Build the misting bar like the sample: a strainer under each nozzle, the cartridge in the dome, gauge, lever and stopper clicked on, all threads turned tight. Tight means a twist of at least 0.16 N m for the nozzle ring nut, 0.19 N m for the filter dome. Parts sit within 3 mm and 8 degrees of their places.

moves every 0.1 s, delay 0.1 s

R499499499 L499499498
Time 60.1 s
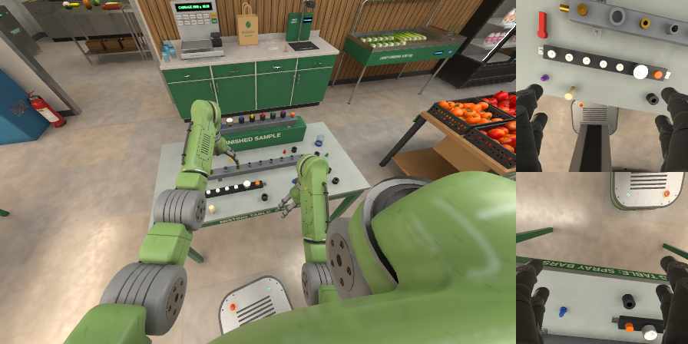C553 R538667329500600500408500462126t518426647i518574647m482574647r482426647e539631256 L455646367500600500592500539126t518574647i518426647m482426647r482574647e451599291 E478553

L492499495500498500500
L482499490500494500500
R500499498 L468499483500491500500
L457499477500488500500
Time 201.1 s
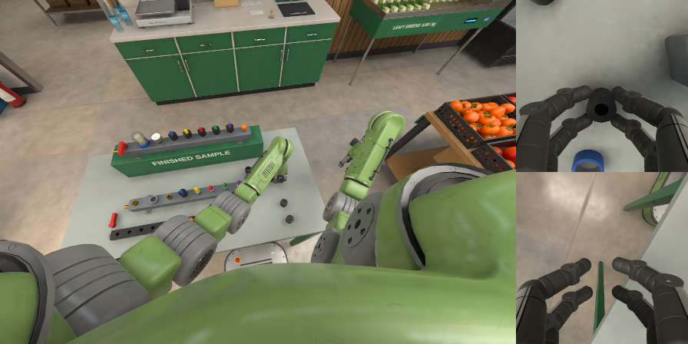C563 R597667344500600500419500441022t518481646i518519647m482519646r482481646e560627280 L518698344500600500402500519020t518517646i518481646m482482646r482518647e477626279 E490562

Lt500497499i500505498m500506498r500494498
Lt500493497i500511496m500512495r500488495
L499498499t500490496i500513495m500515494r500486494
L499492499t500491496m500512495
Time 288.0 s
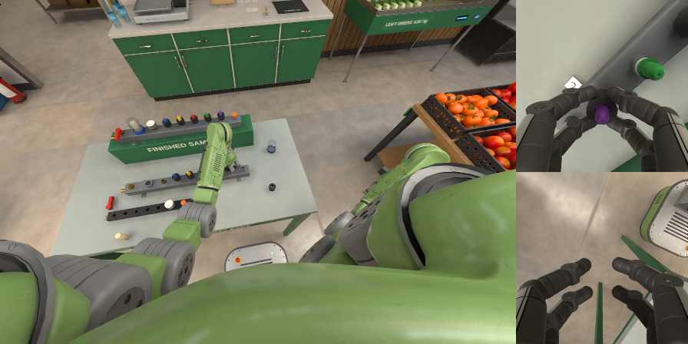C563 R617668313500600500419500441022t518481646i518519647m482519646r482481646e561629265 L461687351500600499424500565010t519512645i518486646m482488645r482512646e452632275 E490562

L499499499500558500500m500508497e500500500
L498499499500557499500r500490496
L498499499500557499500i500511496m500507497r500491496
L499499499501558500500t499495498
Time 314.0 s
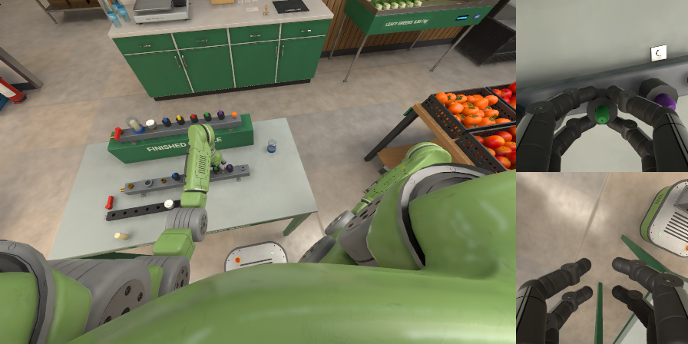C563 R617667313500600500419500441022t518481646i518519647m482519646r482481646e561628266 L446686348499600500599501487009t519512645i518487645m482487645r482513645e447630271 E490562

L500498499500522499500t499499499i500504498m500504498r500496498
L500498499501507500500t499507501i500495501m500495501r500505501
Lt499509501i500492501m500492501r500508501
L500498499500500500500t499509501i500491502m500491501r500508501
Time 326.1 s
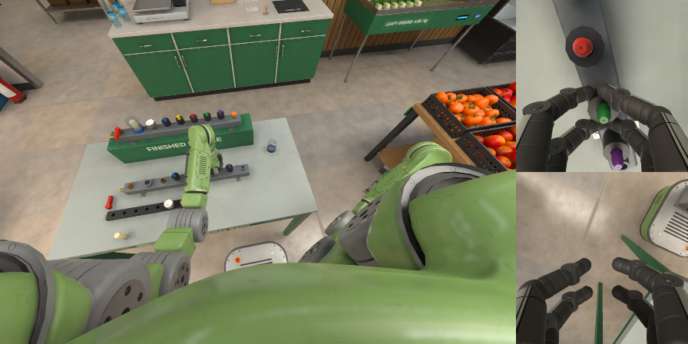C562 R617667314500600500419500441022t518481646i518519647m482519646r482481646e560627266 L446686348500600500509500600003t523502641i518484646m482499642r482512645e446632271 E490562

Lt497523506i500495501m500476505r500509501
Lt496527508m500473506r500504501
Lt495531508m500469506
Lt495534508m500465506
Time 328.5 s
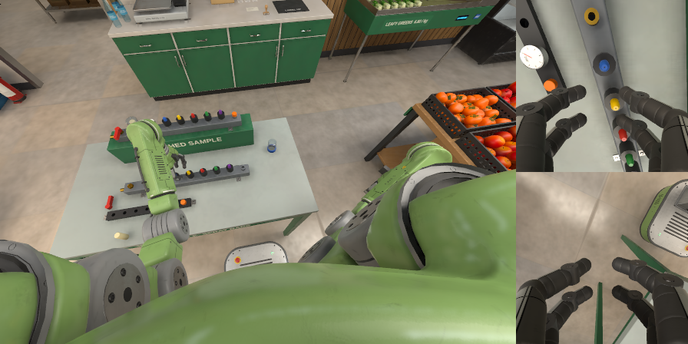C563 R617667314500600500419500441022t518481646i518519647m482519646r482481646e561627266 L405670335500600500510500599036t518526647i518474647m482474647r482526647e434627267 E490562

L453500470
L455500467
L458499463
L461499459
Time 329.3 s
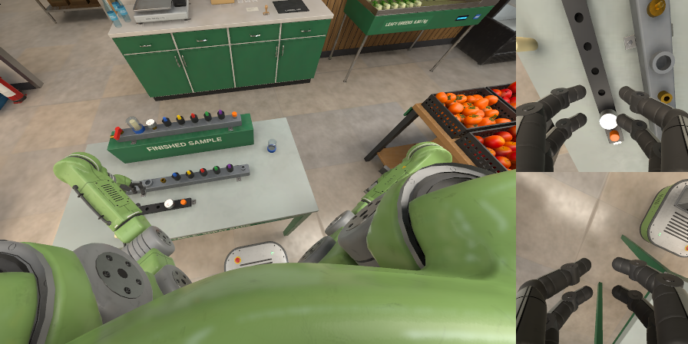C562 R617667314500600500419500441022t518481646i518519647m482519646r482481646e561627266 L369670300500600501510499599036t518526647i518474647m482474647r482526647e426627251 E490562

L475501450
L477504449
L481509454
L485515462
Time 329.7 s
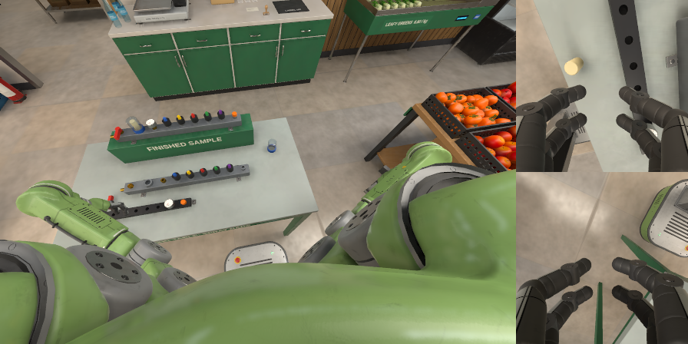C562 R617667314500600500419500441022t518481646i518519647m482519646r482481646e561627266 L359672281500600501510499599036t518526647i518474647m482474647r482526647e425627246 E490562

L490518474
L495516487
L498511495
L500505498
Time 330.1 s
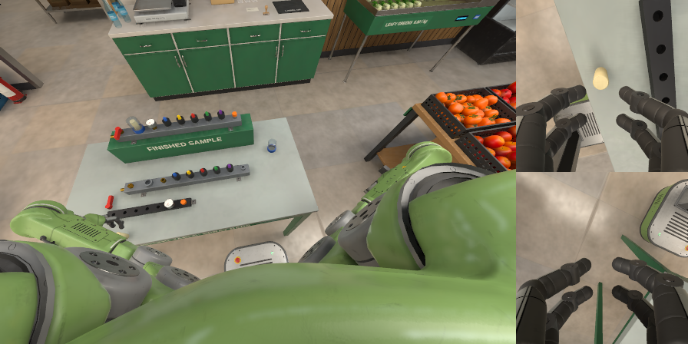C562 R617667314500600500419500441022t518481646i518519647m482519646r482481646e561627266 L356679272500600500510500599036t518526647i518474647m482474647r482526647e426629242 E490562

hold
hold
hold
hold
hold
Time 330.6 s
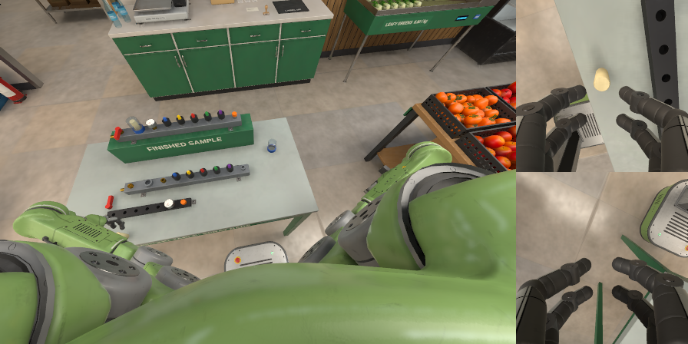C562 R617667314500600500419500441022t518481646i518519647m482519646r482481646e561627266 L356679271500600500510500599036t518526647i518474647m482474647r482526647e426630242 E490562

L501500500
hold
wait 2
L500508498
L501516498
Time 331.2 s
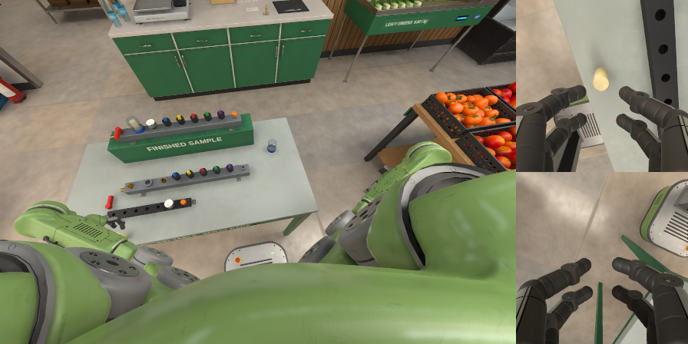C562 R617667314500600500419500441022t518481646i518519647m482519646r482481646e561627266 L356680271500600500510500599036t518526647i518474647m482474647r482526647e426630242 E490562

L501519498
L500517499
L500513499
L500510499t500497500i500503500m500503500r500496500
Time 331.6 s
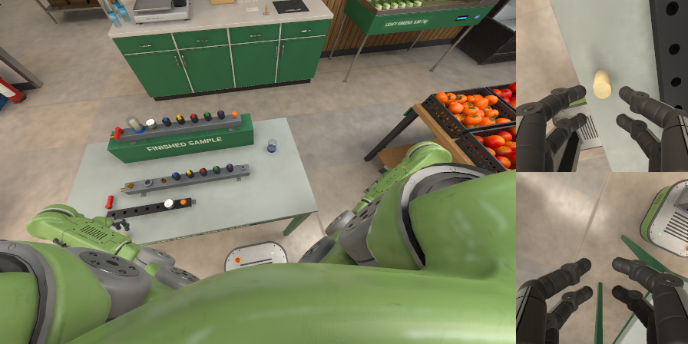C562 R617667314500600500419500441022t518481646i518519647m482519646r482481646e561627266 L356687271500600500510500599036t518526647i518474647m482474647r482526647e427632242 E490562

L500507499t500495500i500505500m500505500r500494500
L500504499t500495500m500505500
Lt500495500i500505500m500505500r500494500
Lt500495500i500505500m500505500r500495500
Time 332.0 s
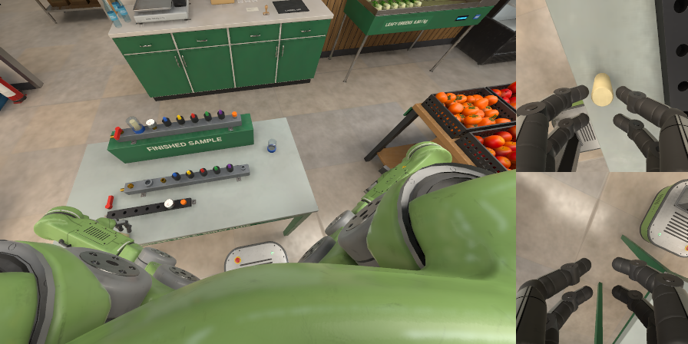C562 R617667314500600500419500441022t518481646i518519647m482519646r482481646e561627266 L356691271500600500510500599028t518522647i518478647m482478647r482521647e427633242 E490562

Lt500495500i500505500m500505500
Lt500494498i500509497m500509497r500491497
Lt500487494i500519492m500518492r500481491
L501493499t500484493i500523489m500521490r500478489
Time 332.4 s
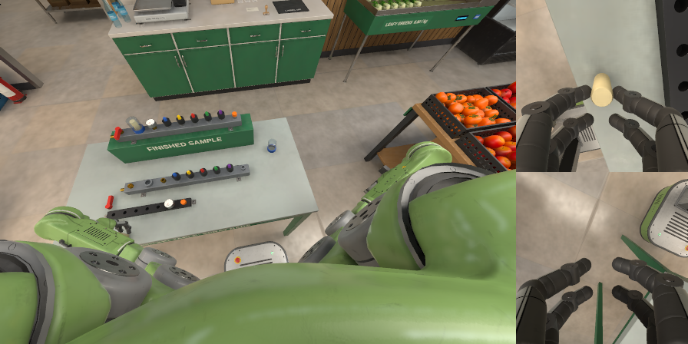C562 R617667314500600500419500441022t518481646i518519647m482519646r482481646e561627266 L356691271500600500510500599021t518518647i518481647m482484646r482515647e427633242 E490562

L501485500t500487495i500519492m500512495r500487494
L501474503t500487495r500492497
L502466508i500518494m500507498r500493498
L504463519t500488496i500517494m500506498r500494498
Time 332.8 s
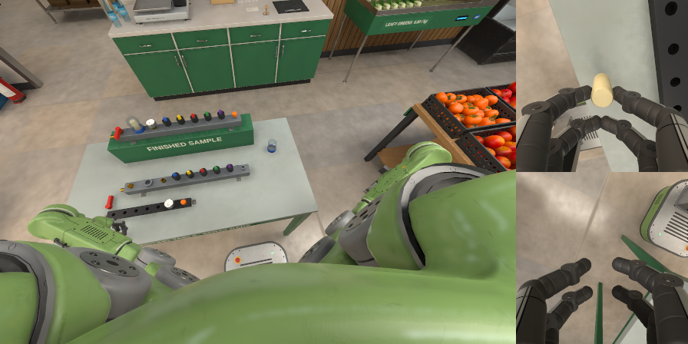C562 R617667314500600500419500441022t518481646i518519647m482519646r482481646e561627266 L357682272500600500510500599018t518517646i518483646m482493642r482505642e426630242 E490562

L506466530t500489496i500516494m500505498r500495498
L508474539t500491497i500514495m500503499r500497499
L509483544t500492497i500512496m500501500r500499500
L510490547t500494498i500510497m500499501r500501501
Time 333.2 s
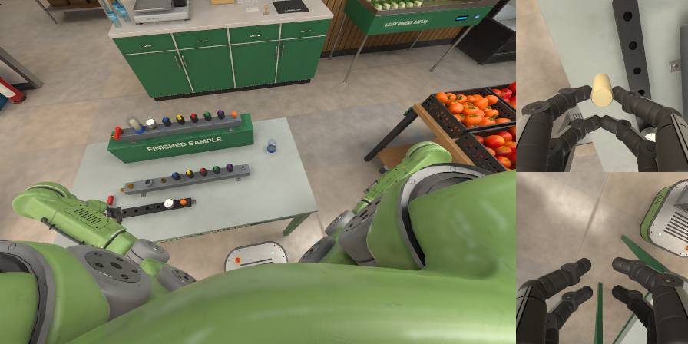C562 R617667314500600500419500441022t518481646i518519647m482519646r482481646e561627266 L359670284499600500510500599019t518517646i518482646m482493643r482505643e424626247 E490562

L511495548i500508498m500498501r500502501
L511498548t500495499i500507498m500497501r500503501
L510499547t500496499i500506498m500496501r500503501
L510499546t500497499i500505498m500496501r500504501
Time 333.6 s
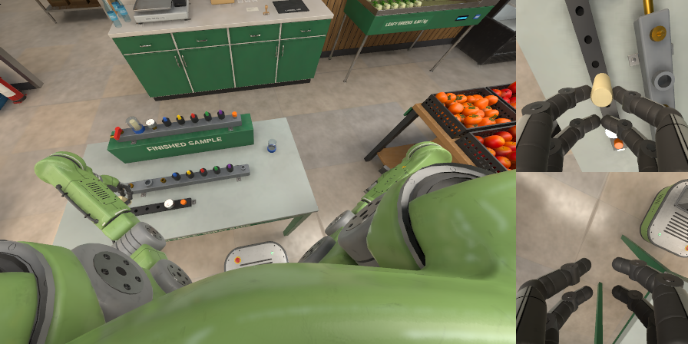C562 R617667314500600500419500441022t518481646i518519647m482519646r482481646e561627266 L363668306500600499510501599020t518517647i518482647m482491644r482507644e420623257 E490562

L510499545t500497499i500504499m500496501r500504501
L509499539t500498499m500497501
L507500531t500496498i500506498m500501500r500499500
L504502520t500494498i500509497m500503499r500497499
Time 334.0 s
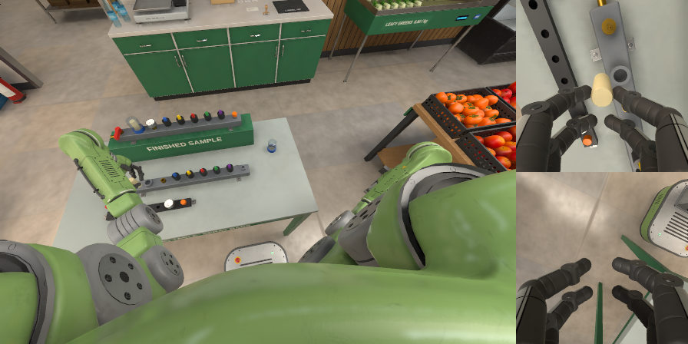C563 R617667314500600500419500441022t518481646i518519647m482519646r482481646e561627266 L368668327500600499510501599021t518518647i518481647m482487645r482512645e416620270 E490562

L502504510t500492497i500511496m500506498r500494498
L501503503t500491497i500513496m500507497r500493497
Lt500492497i500512496m500505498r500495498
Li500511496m500502499r500498499
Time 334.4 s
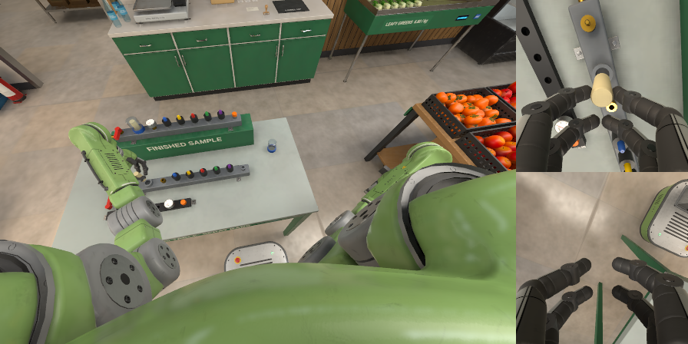C563 R617667313500600500419500441022t518481646i518519647m482519646r482481646e561627266 L368669332500600500510500599019t518517646i518482646m482492643r482506643e416620272 E490562

Lt500494498i500510497m500499500r500501500
L500501499i500508498m500498501r500502501
L499508499
L498516499t500495498
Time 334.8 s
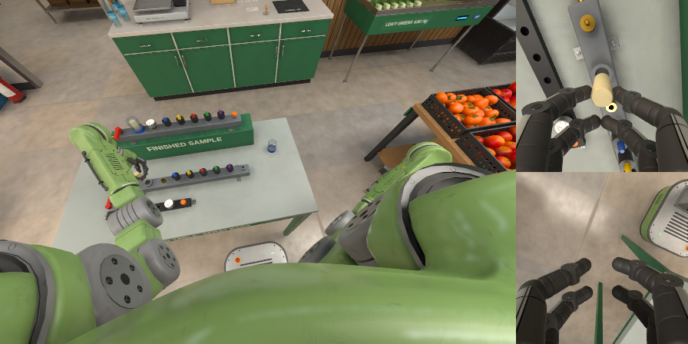C562 R617667314500600500419500441022t518481646i518519647m482519646r482481646e561627266 L368670332500600500510500599020t518517646i518482647m482491644r482507644e416620272 E490562

L499518499
L500517499i500508497m500499500r500501500
L500514498
L500511498t500496499i500506498
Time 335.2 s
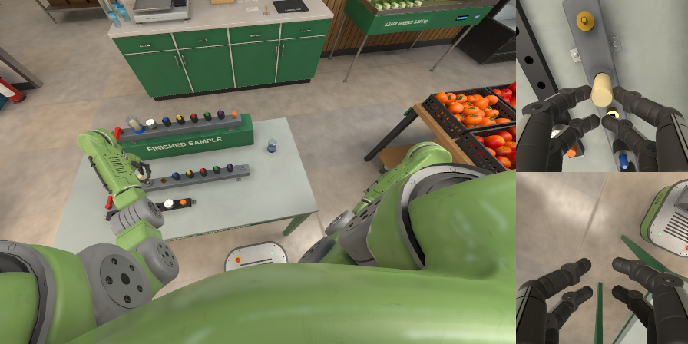C563 R617667314500600500419500441022t518481646i518519647m482519646r482481646e561627266 L368678332500600500510500599020t518518646i518482647m482490644r482508644e416623272 E490562

L500507499t500499500i500502500
L501504499t500501500i500499500
Lt500501500i500498500m500499500r500501500
L500500499t500502500i500498500m500498500r500502500
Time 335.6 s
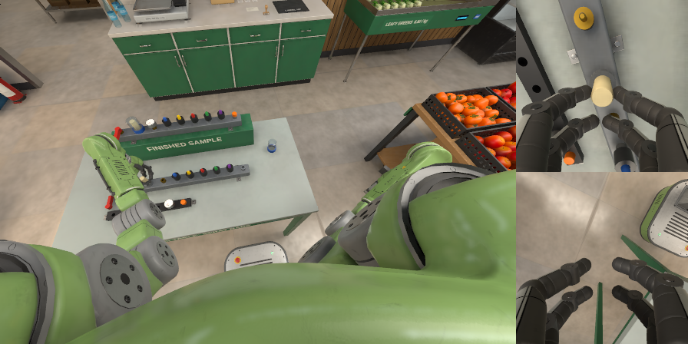C562 R617667314500600500419500441022t518481646i518519647m482519646r482481646e561627266 L368681331500600500510500599021t518519647i518481647m482490644r482508644e416623271 E490562

Lt500502500i500497500m500497500r500503500
Lt500505500i500495500m500492501r500508501
Lm500490502r500512502
Lm500490502r500512502
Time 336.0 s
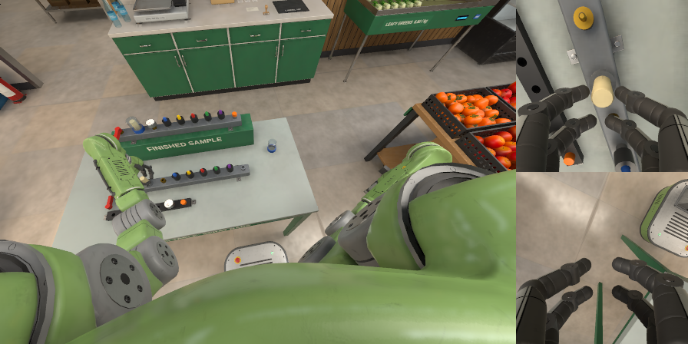C562 R617667314500600500419500441022t518481646i518519647m482519646r482481646e561627266 L368681331500600500510500599029t518523647i518477647m482485645r482513644e416623271 E490562

Li500499500
L500498499m500496501r500505501
L500495499
L500491499
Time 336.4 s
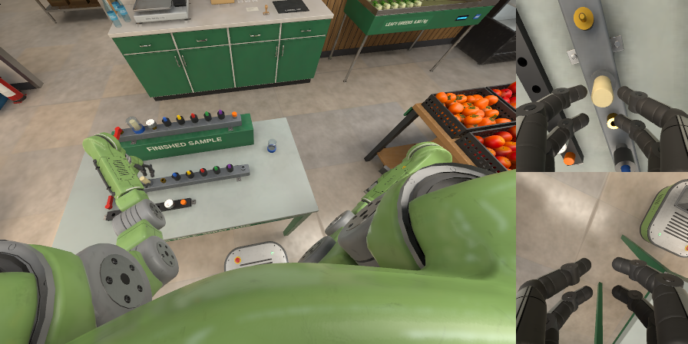C562 R617667314500600500419500441022t518481646i518519647m482519646r482481646e561627266 L368680331500600500510500599033t518524647i518475647m482477647r482524646e416623271 E490562

L500487499m500499500
L501483499
L501476499500496499500
L500473499500492499500
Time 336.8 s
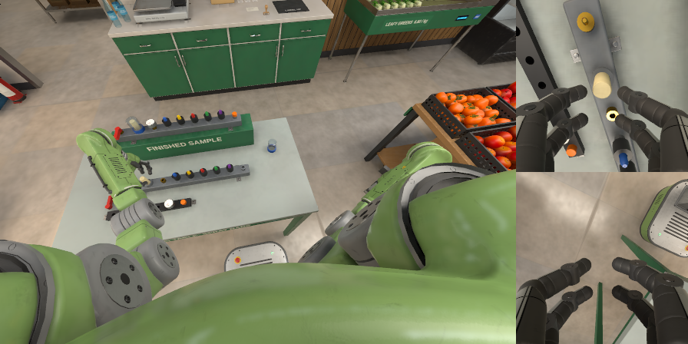C562 R617667314500600500419500441022t518481646i518519647m482519646r482481646e561627266 L368672331500600500508500600033t518524647i518475647m482476647r482524647e416621272 E490562

L500479499500493500500
L500489499500496500500
L500496499500498500500
hold
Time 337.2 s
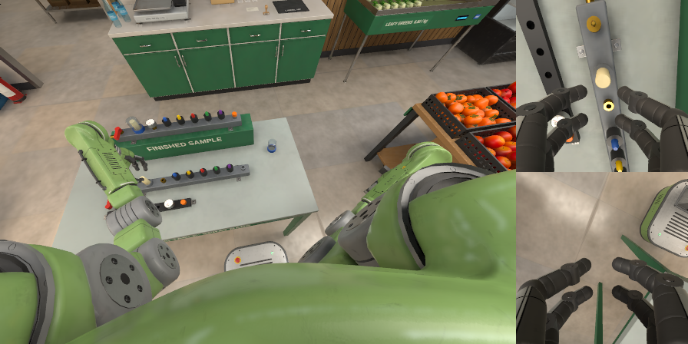C562 R617667314500600500419500441022t518481646i518519647m482519646r482481646e561627266 L368667331500600501500499600033t518524647i518475647m482476647r482524647e415619272 E490562

hold
L500499499 B500503500
B502510500
B505522500
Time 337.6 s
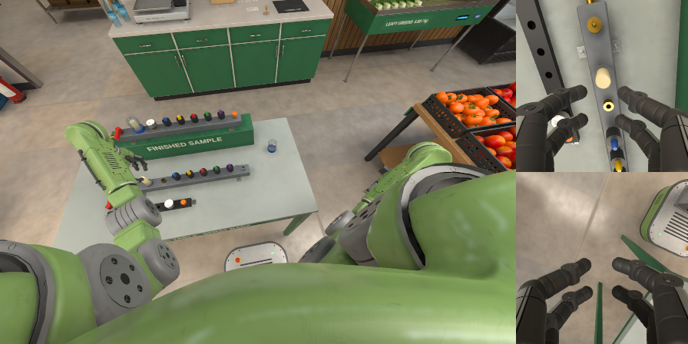C562 R616667314500600500419500441022t518481646i518519647m482519646r482481646e560627266 L367666331500600500500500600033t518524647i518475647m482476647r482524647e414619272 E490562

B507534500
B509543500
B511550500
B512555500
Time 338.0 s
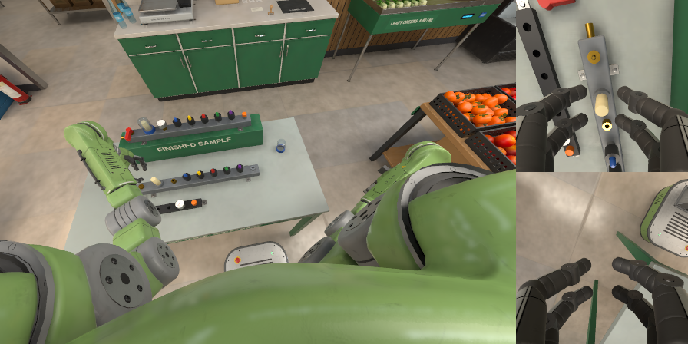C562 R616667314500600500419500441022t518481646i518519647m482519646r482481646e560627266 L367667331500600500500500600033t518524647i518475647m482476647r482524647e414619273 E490562

B513557500
B513556500
B512554500
B510549500
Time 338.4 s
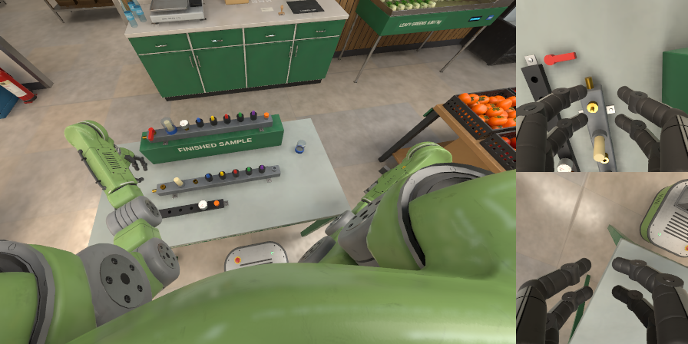C562 R617667314500600500419500441022t518481646i518519647m482519646r482481646e565627266 L368667331500600500500500600033t518524647i518475647m482476647r482524647e419619272 E490562

B509541500
B507531500
B504521500
B502510500
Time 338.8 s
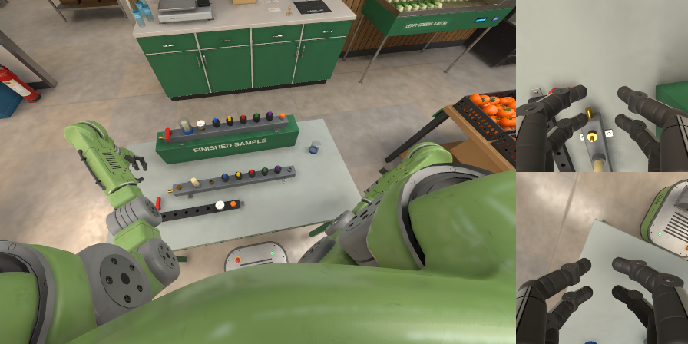C562 R618666313501600500419501441022t518481646i518519647m482519646r482481646e565627266 L369667331501600500500500600033t518524647i518475647m482476647r482524647e419619272 E490562

hold
hold
hold
hold
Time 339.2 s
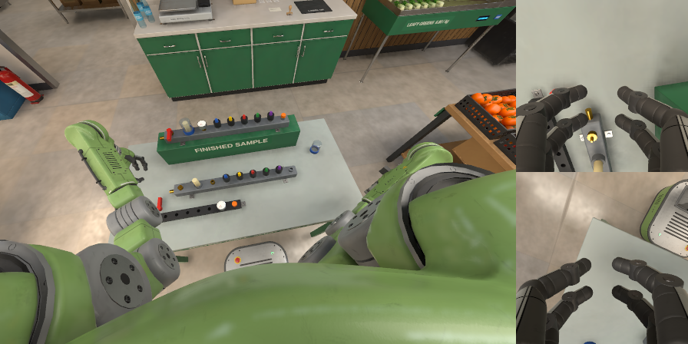C563 R617667314500600500419500441022t518481646i518519647m482519646r482481646e560627266 L367666331500600500500500600033t518524647i518475647m482476647r482524647e414619272 E490562

hold
hold
hold
hold
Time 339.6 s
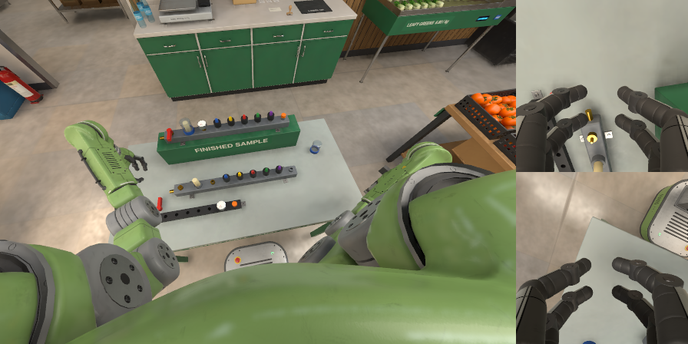C562 R617667314500600500419500441022t518481646i518519647m482519646r482481646e562627266 L368667331500600500500500600033t518524647i518475647m482476647r482524647e416619272 E490562

hold
R497500508500496500500t500495500i500505500m500505500r500495500 L499496492500497500500
R490500518500492500500t500489500i500510500m500510500r500490500 L495494483500493500500
R483499530500488500500t500487500i500513500m500513500r500487500 L490496470500489500500
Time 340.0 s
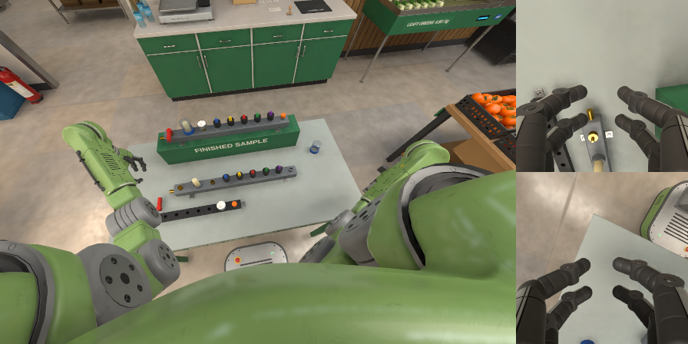C563 R616667316500600499422500438027t518478646i518521647m482521646r482479646e561627266 L367666329500600500497500600033t518524647i518475647m482476647r482524647e415619272 E490562

R479499539500485500500 L487498459500487500500
R477499543501484500500 L485500453500487500500
R476499543501485500500 L485500452499487500500
R477500544501485501500 L486500452499486500500
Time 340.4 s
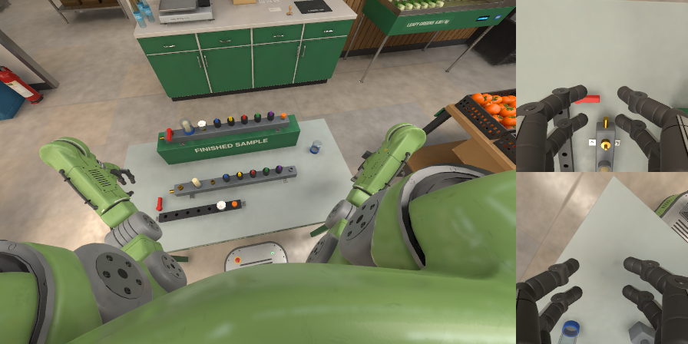C562 R607667334501600499437500422049t518467646i518532647m482532647r482468647e562626274 L362665312500600501478499598033t518524647i518475647m482476647r482524647e417622262 E490562

R477499545501484501500 L486499453499486500500
R477499544501484500500 L487500456499487500500
R477499544501484500500 L488500461499488500500
R476499544501484500500 L490502470500492500500
